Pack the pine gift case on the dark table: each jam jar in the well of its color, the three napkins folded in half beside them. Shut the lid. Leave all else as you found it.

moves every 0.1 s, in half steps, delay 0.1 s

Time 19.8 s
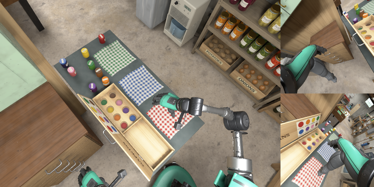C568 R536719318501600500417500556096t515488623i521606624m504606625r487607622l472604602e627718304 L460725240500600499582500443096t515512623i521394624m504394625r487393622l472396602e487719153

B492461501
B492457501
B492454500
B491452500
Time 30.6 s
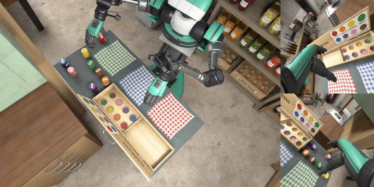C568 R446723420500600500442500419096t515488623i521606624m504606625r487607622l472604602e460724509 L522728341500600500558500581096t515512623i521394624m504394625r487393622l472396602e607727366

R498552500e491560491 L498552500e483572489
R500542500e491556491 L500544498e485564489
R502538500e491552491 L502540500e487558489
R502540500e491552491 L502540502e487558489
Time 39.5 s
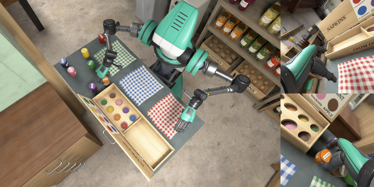C568 R446803397500600500434500425042t515516624i524574625m506573625r490540564l479539557e450779497 L570780315482594471549534580096t515512623i521394624m504394625r487393622l472396602e670761375

Rm500489497r500500497l501500497
Rt501521496
Rm500489497r500500497l500500498
hold
R500488502r500501497l500501498
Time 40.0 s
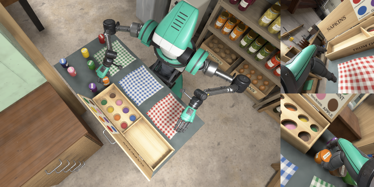C568 R446803397500600500434500425041t515516624i524573626m506573625r490540560l479539554e450779497 L570780315482594471549534580096t515512623i521394624m504394625r487393622l472396602e670761375

R500474502
R500452500
R502434500t502521496r499501498l500501499
R502414498
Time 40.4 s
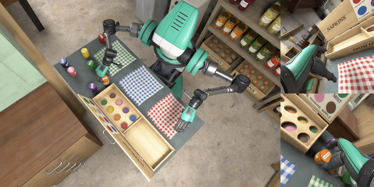C568 R446798398500600500434500425041t515516624i524573626m506572625r490540558l479540552e449778496 L570780315482594471549534580096t515512623i521394624m504394625r487393622l472396602e670761375

R505408492
R514426463500498500500r500502499l500501499
R526454434502496500500
R532480412502494502500
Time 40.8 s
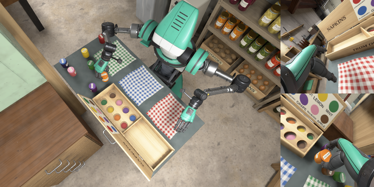C568 R447781394500600499434500425041t515516624i524573626m506572625r490541556l478541551e448775485 L570780315482594471549534580096t515512623i521394624m504394625r487393622l472396602e670761375

R534494406500494502500
R534498406498494500500
R534498406498492500500
R534500406500492502500
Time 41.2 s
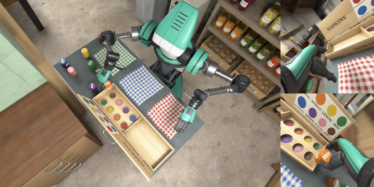C568 R454779375500600500438501422041t516516624i524573626m506572625r490543556l478542551e449774465 L570780315482594471549534580096t515512623i521394624m504394625r487393622l472396602e670761375

R534500406500494502500
R534498404498494502500
R534498404498492500500
R534500406498492500500
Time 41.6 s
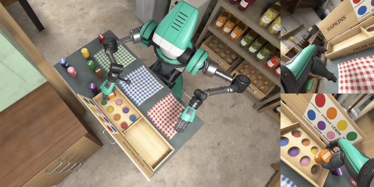C568 R461779355500600501442501419041t516516624i524573626m506572625r490543556l478542551e456771447 L570780315482594471549534580096t515512623i521394624m504394625r487393622l472396602e670761375

R532504408498494502500
R530518416498494502500
R525536427
R513550457498498500500
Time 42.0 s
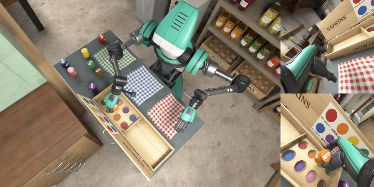C568 R468780336499600501446501416041t516516624i524573626m506572625r490543556l478542551e466767432 L570780315482594471549534580096t515512623i521394624m504394625r487393622l472396602e670761375

R503556484
R498544500
R500526502
R500510502
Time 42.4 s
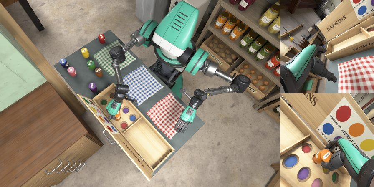C568 R470790330499600501447501415041t516516624i524573626m506572625r490543556l478542551e468771429 L570780315482594471549534580096t515512623i521394624m504394625r487393622l472396602e670761375

hold
hold
hold
hold
hold
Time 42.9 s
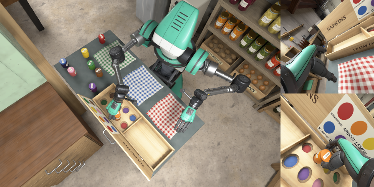C568 R470793330500600500447500415041t516516624i524573626m506572625r490543556l478542551e468772430 L570780315482594471549534580096t515512623i521394624m504394625r487393622l472396602e670761375

hold
R500496502
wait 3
R500500500
R500504498
R498508498
R498510498
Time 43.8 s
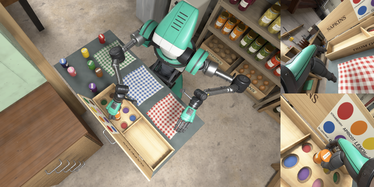C568 R470793330500600500447500415041t516516624i524573626m506572625r490543556l478542551e468772430 L570780315482594471549534580096t515512623i521394624m504394625r487393622l472396602e670761375

R498510500
R500510500
R502508500
R502510500
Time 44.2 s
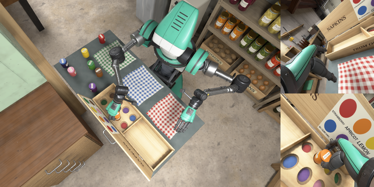C568 R470796329500600500447500415041t516516624i524573626m506572625r490543556l478542551e468773430 L570780315482594471549534580096t515512623i521394624m504394625r487393622l472396602e670761375

R500510502
R500510502
R500508500
R500510500
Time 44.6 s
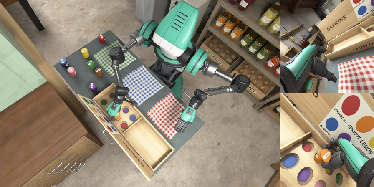C568 R470798330500600501447500415041t516516624i524573626m506572625r490543556l478542551e468774431 L570780315482594471549534580096t515512623i521394624m504394625r487393622l472396602e670761375

R500514500
R500498500
hold
hold
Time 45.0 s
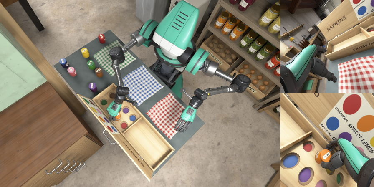C568 R470799330499600500447499415041t516516625i524573626m506572625r490543556l478542551e467775431 L570780315482594471549534580096t515512623i521394624m504394625r487393622l472396602e671761375

hold
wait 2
R498498500
hold
R498500500
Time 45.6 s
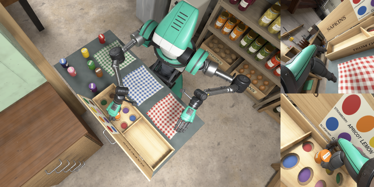C568 R470798329499600500447500415041t516516625i524573626m506572625r490543556l478542551e468774431 L570780315482594471549534580096t515512623i521394624m504394625r487393622l472396602e670761375

R498504502
R498506502
R498510500500500500500
R498512500
R498498500
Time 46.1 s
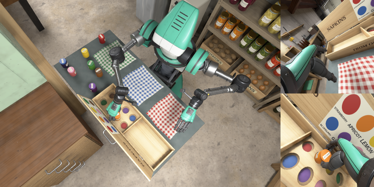C568 R470798330499600500447499415041t516516625i524573626m506572625r490543556l478542551e467775431 L570780315482594471549534580096t515512623i521394624m504394625r487393622l472396602e671761375

hold
hold
hold
hold
